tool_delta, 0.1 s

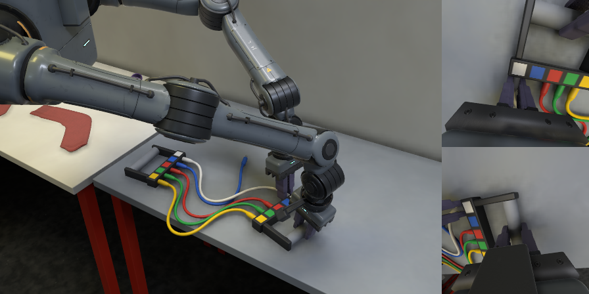R 174 766 787, -7 95 29, 62 27 -74, 27. L 143 767 923, 4 100 -5, -76 0 -65, 13. Base. Camera 1589, -2 55 83, 100 4 0

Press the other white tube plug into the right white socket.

R500501500500500501473 L499500500500500500512 B500500500
